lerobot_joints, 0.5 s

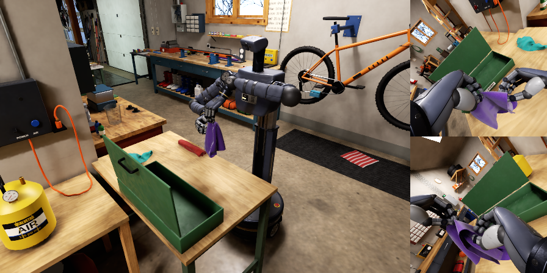R joints 36 42 -58 124 -5 -30 143, 506 12 318, 20 98 -9, 98 -20 0, 9, tips 15 35 124, 21 58 125, 4 59 125, -13 58 122, -28 60 109. L joints 107 36 -90 115 70 -76 68, 522 59 383, 5 -2 -100, -96 26 -6, 0, tips 16 -47 121, 22 -59 125, 4 -56 124, -13 -53 122, -28 -55 109. Torso joints 767. Base. Camera 1371 953 926, -59 -66 -46, -74 68 -2
{"right_j1.pos": 35.6, "right_j2.pos": 41.6, "right_j3.pos": -57.7, "right_j4.pos": 124.1, "right_j5.pos": -4.6, "right_j6.pos": -30.4, "right_j7.pos": 143.0, "right_grip.pos": 9, "right_thumb_x.pos": 15.1, "right_thumb_y.pos": 34.6, "right_thumb_z.pos": 124.4, "right_index_x.pos": 21.1, "right_index_y.pos": 57.6, "right_index_z.pos": 125.4, "right_middle_x.pos": 3.7, "right_middle_y.pos": 59.0, "right_middle_z.pos": 125.0, "right_ring_x.pos": -12.6, "right_ring_y.pos": 58.4, "right_ring_z.pos": 121.7, "right_little_x.pos": -27.7, "right_little_y.pos": 59.6, "right_little_z.pos": 109.4, "left_j1.pos": 106.6, "left_j2.pos": 36.1, "left_j3.pos": -89.7, "left_j4.pos": 114.6, "left_j5.pos": 69.7, "left_j6.pos": -76.3, "left_j7.pos": 67.6, "left_grip.pos": 0, "left_thumb_x.pos": 16.1, "left_thumb_y.pos": -46.6, "left_thumb_z.pos": 121.0, "left_index_x.pos": 21.9, "left_index_y.pos": -58.9, "left_index_z.pos": 125.3, "left_middle_x.pos": 3.6, "left_middle_y.pos": -55.5, "left_middle_z.pos": 124.4, "left_ring_x.pos": -12.6, "left_ring_y.pos": -52.6, "left_ring_z.pos": 121.5, "left_little_x.pos": -27.7, "left_little_y.pos": -55.1, "left_little_z.pos": 109.3, "t1.pos": 766.9, "forward.pos": 0.0, "left.pos": 0.0, "turn_left.pos": 0.0}

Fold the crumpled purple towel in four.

{"right_j1.pos": 35.6, "right_j2.pos": 41.6, "right_j3.pos": -57.7, "right_j4.pos": 124.1, "right_j5.pos": -4.6, "right_j6.pos": -30.4, "right_j7.pos": 143.0, "right_grip.pos": 0, "right_thumb_x.pos": 18.3, "right_thumb_y.pos": 60.0, "right_thumb_z.pos": 113.7, "right_index_x.pos": 20.1, "right_index_y.pos": 43.2, "right_index_z.pos": 119.9, "right_middle_x.pos": 4.2, "right_middle_y.pos": 51.8, "right_middle_z.pos": 121.8, "right_ring_x.pos": -12.6, "right_ring_y.pos": 53.4, "right_ring_z.pos": 121.7, "right_little_x.pos": -27.7, "right_little_y.pos": 54.6, "right_little_z.pos": 109.4, "left_j1.pos": 106.6, "left_j2.pos": 36.1, "left_j3.pos": -89.7, "left_j4.pos": 114.6, "left_j5.pos": 69.7, "left_j6.pos": -76.3, "left_j7.pos": 67.6, "left_grip.pos": 0, "left_thumb_x.pos": 18.9, "left_thumb_y.pos": -66.0, "left_thumb_z.pos": 110.9, "left_index_x.pos": 19.8, "left_index_y.pos": -42.8, "left_index_z.pos": 119.0, "left_middle_x.pos": 4.2, "left_middle_y.pos": -49.5, "left_middle_z.pos": 121.5, "left_ring_x.pos": -12.6, "left_ring_y.pos": -52.5, "left_ring_z.pos": 121.5, "left_little_x.pos": -27.7, "left_little_y.pos": -55.0, "left_little_z.pos": 109.3, "t1.pos": 766.9, "forward.pos": 0.0, "left.pos": 0.0, "turn_left.pos": 0.0}
